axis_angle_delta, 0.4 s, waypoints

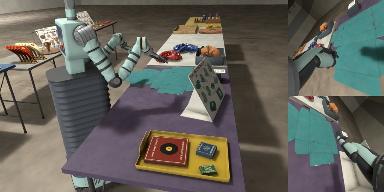R 456 -267 206, 0 0 -100, 100 0 0, 25, tips 53 85 62, 22 117 86, 3 128 87. L 449 128 174, 0 0 -100, -100 0 0, 0, tips 27 -66 79, 24 -89 104, 5 -34 53. Base. Camera -257 -1576 698, 38 82 -43, 89 -45 -6

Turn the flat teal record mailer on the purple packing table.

right position: 0.0 0.0 0.0; rotation: -0.54 -0.84 0.07 0.1; gripper: 0.0; thumb: -2.3 -1.7 1.7; index: 0.2 -2.2 1.5; middle: 0.1 -9.6 -2.6
left position: 0.0 0.0 0.0; rotation: -0.51 -0.86 0.03 0.1; thumb: 0.0 0.0 0.0; index: 0.0 -0.4 -0.2; middle: 0.0 0.0 0.0
base: 0.0 0.0 0.0
